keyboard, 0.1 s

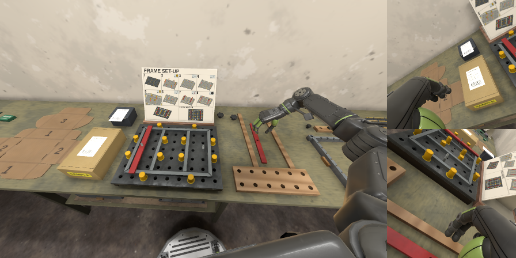R 356 483 468, -2 100 -3, -100 -2 9, 36, tips 15 22 124, 24 72 126, 7 72 125, -10 40 66, -21 39 60. L -473 211 120, 0 100 0, 18 0 -98, 96, tips 15 12 123, 21 -106 124, 4 -106 125, -13 -107 122, -28 -104 102. Base. Head -10 45. Camera 1390, 0 71 71, 100 0 0

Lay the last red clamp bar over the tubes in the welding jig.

R> d2 f11
